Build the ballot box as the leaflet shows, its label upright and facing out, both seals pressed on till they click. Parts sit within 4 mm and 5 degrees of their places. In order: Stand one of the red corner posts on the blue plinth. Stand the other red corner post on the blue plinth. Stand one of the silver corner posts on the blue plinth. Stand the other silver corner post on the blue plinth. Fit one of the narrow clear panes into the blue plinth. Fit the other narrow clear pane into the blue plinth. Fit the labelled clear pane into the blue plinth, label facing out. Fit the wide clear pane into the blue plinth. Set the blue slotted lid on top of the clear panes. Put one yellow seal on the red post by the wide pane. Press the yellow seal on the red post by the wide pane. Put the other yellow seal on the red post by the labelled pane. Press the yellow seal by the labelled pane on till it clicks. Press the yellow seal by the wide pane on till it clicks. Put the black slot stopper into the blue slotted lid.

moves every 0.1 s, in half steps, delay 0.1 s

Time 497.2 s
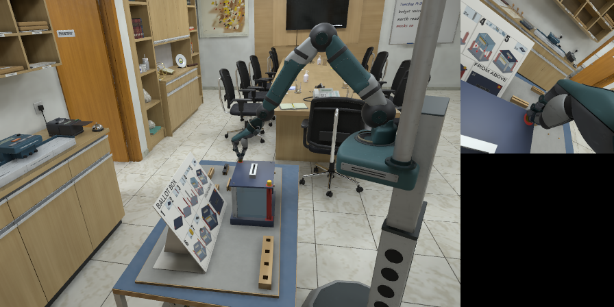C524 R509644565500600494409502542000t515542624i525546624m504545622e584521542

R497534499497500495500t503522490i496488494
Rt505523490i500485493m501498500
Rt505525489i500484492
R503526501t504525488m500498500
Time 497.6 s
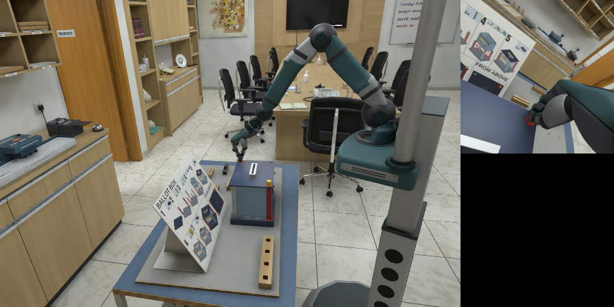C524 R508645565502600493409504541000t514543624i522547625m504544621e584521542

R502512499t504526488i497484492m500497500
R500498500t505527487i498483491m500497499
R498488501i498482491
R498484501t505527487m501495498
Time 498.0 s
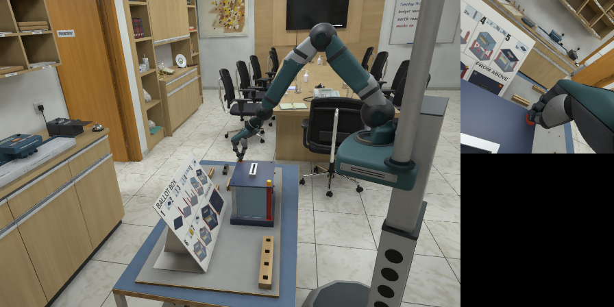C524 R509644565503600493409506542000t514544623i521548625m504545622e585520542

Rt504521491i498487494m501497499
Rt504520491i498486493
R500500500m499497498
Rt501509497i496496498m499500500
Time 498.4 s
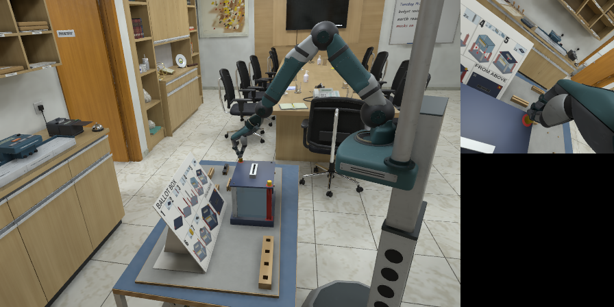C524 R509642565502600493409505542000t515545623i524548625m505546623e586519541

R502500499502498499500t503519492i496490495m500498499
R502502499504494500500t502505497i497498498m500506501
R501502497506490499500t501487501i498513501m500514502
R501500497508488498500t500476501i499516500m499518502
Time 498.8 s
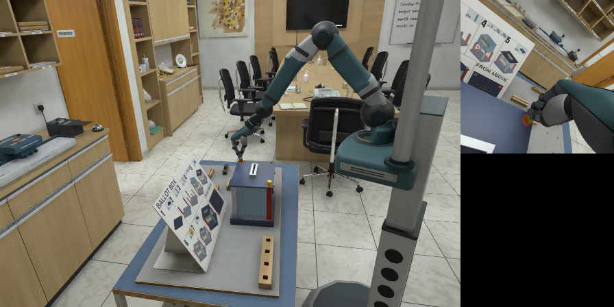C524 R509642565503600494408505540000t515546623i524550625m504548623e586519541

R502500499509486500500i501517501m500514501
R502502499509486500500i500512500m500512501
R501502497509488500500i499506500m500507500
R501502497509488500500
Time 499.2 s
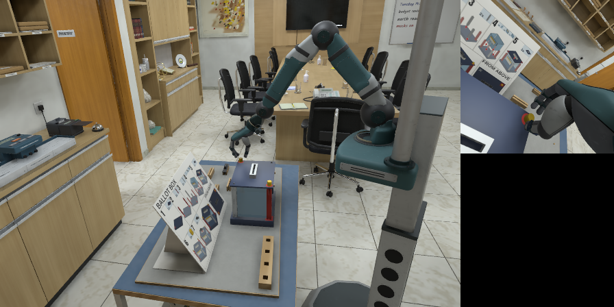C524 R509642565503600501405503531028t515524624i523569626m504567625e587519541

R501500497509488500500
R502500499509486500500
R502500499509486500500
R499500498509488500500
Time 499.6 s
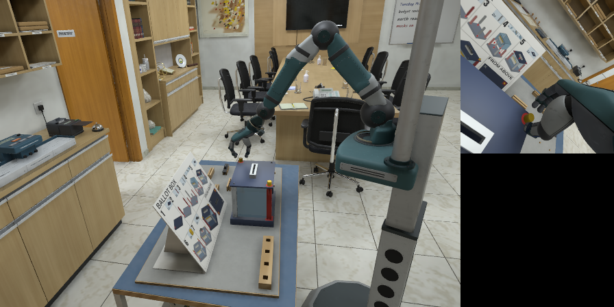C524 R509642564503600508402501522033t515522624i521571626m504571625e587518540

R499500498508488498500
R501500497508488498500
R501500497509488500500
R501500497509486500500
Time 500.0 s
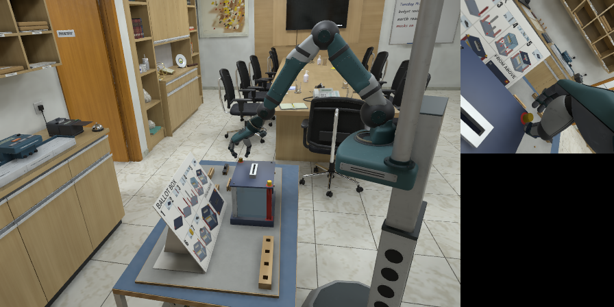C524 R509642564502599515401501513033t515522624i521571626m504571625e587518540

R502500499511486499500
R500500500509488500500
R499500498509488500500
R499500498509488500500
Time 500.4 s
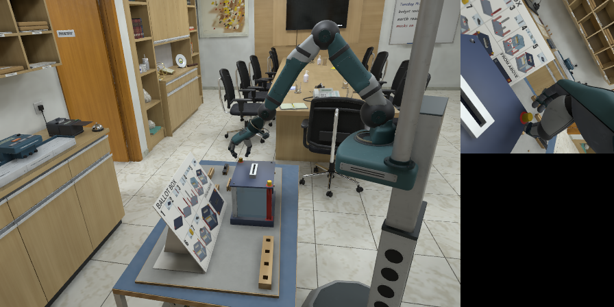C524 R509642564501597522400500503033t515522624i521571626m504571625e587518539

R499498498509488500500
R500498500511488499500
R502500499511488499500
R501500497511488499500
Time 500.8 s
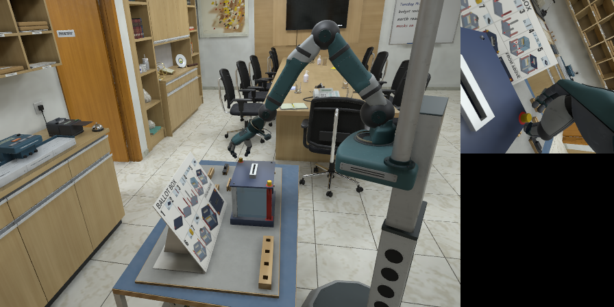C524 R509642564499596528400500495033t515522624i521571626m504571625e587518539

R499500498511488499500
R499498498511488499500
R502500499509488500500
R502498499509490500500
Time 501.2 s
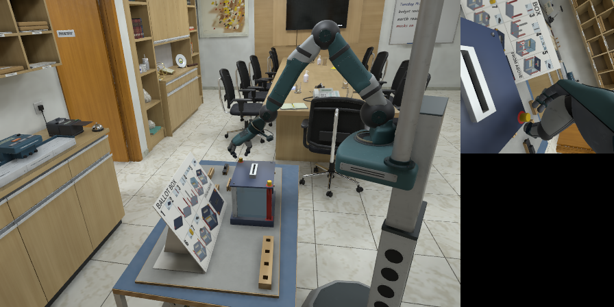C524 R509642564496593536401501485033t515522624i521571626m504571625e587518538

R499498498506492499500
hold
hold
hold
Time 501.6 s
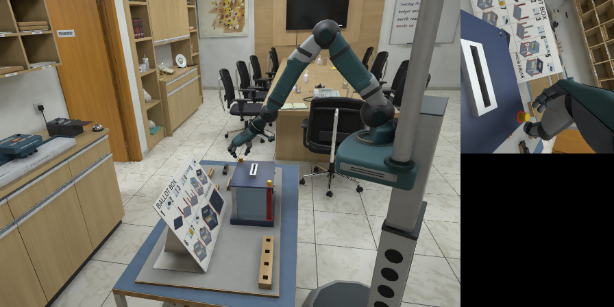C524 R509641564494591540402502479033t515522624i521571626m504571625e587518538

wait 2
R501514502
R502526504
R502530504
R502524504
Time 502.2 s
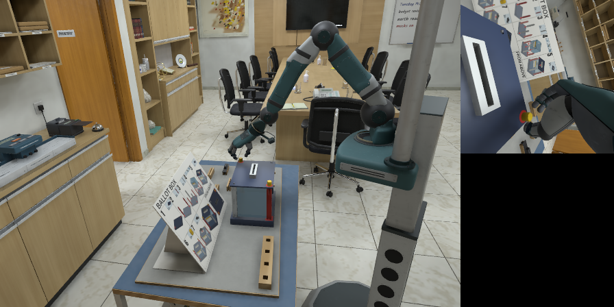C524 R509644564494591540402503479033t515522624i521571626m504571625e585519539

R503514501
hold
hold
hold
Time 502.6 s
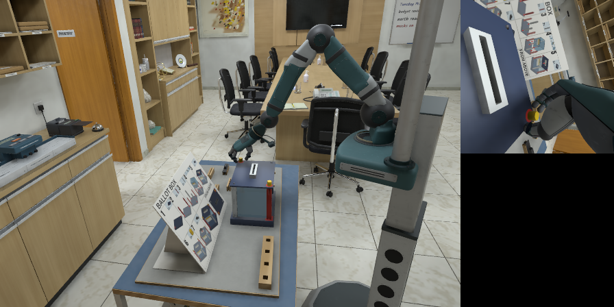C524 R510647565494591540402503480033t515522624i521571626m504571625e583521540

Rt500505500i500494500m500496500
hold
Rt500505500i500494500m500496500
Rt500504500i500500499m500496500
R501500502500500500500t500504500m500496500
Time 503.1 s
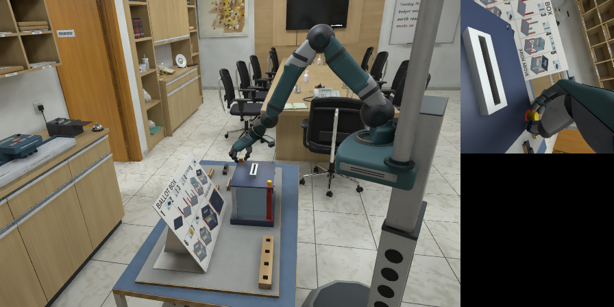C524 R509647565494591540402502480024t515527624i521566626m504567625e583521540

Rt500504500m500496500
Rt500504500m500495500
Rt500503500i500501500m500495500
Rt500504500m500495500
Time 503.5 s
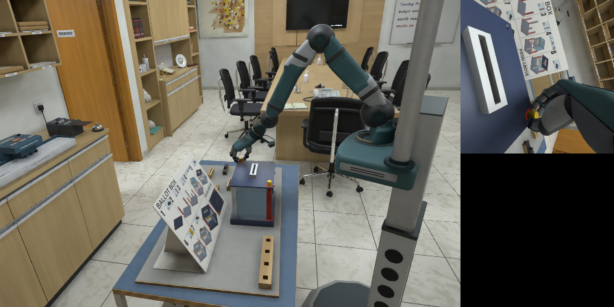C524 R510647565494591540402503480017t515532624i521568625m504561625e583521540

Rt500499500m501500500
Rt500504499i500497500m500499499
Rt501508497i499494499m500498498
Rt501511497i499493499m500496499
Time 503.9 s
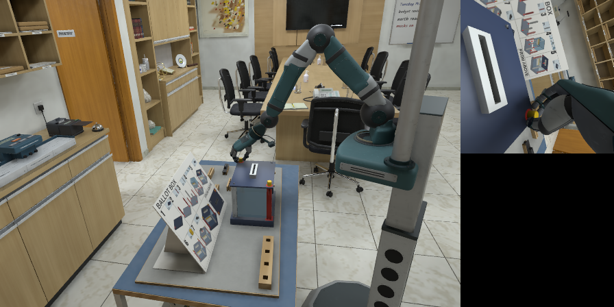C524 R510647565494591540402503480016t515533624i521567625m504560625e583521540

Rm500496498
R500496500i500493498m500495498
R500492500t500509497i500492498m500494498
R500492500t499509497
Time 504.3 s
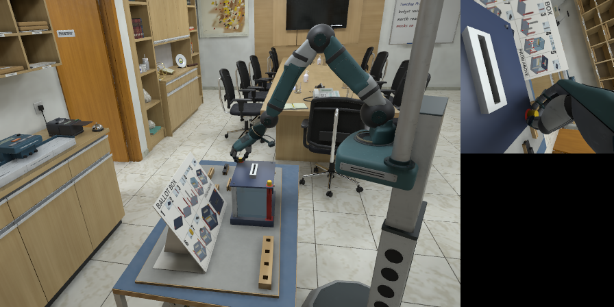C524 R509647565494591540402502480011t517536624i521564625m504560625e583521540

Rt498507498i500498499
Rt498505499i500499500m501495498
hold
Rt499506498
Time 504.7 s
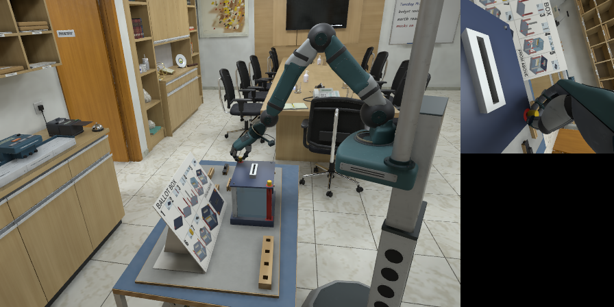C524 R509646565494591540402503480011t516535624i521563624m504560625e584520539

hold
hold
R500504500
R500508500
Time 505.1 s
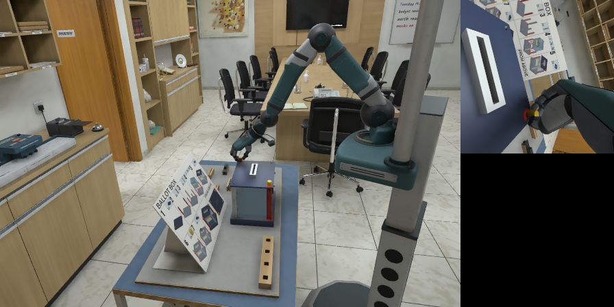C524 R510646565494591540402503480011t516535624i521563625m504560625e584520539

hold
hold
Rt498507498m500494498
hold
Rt499506498m500496498
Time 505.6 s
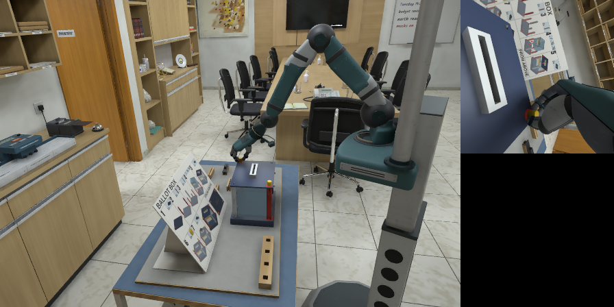C524 R510647565494591540402503480011t516535624i521563625m504560626e583521540

Rt500502500i500499500m500499500
Rt501499500i500501500m500501500
Rt500497500i500503500m501503500
Rt500495500i500506500m501505500
Rt500490500i500508500m500510499
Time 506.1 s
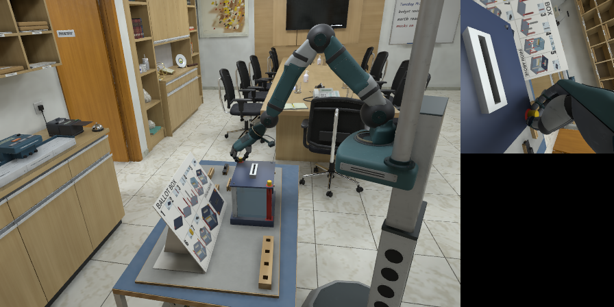C524 R510647565494591540402503480014t516534624i521564625m504562626e583521540

Rt500492500m500507499
Ri500503501m500504500
R500496500t499498500i500498500
R500480500
